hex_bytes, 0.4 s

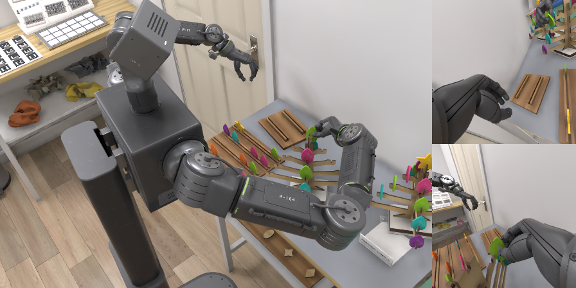R 181 937 994, -66 68 33, 38 -8 92, 0, tips 13 37 103, 18 50 105, 5 48 105, -10 61 102, -23 63 92. L -11 958 1340, 8 98 -19, -99 11 10, 14, tips 10 -28 104, 18 -55 105, 3 -54 105, -10 -61 102, -23 -63 92. Base. Camera 1139, -9 69 72, 99 13 0

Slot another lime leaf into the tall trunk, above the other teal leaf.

7F07E581F7227EA6D8FE2800800800800800800800800800800800800800800800800800800800800800D40800800800800800800800800800800800800800800800800800800
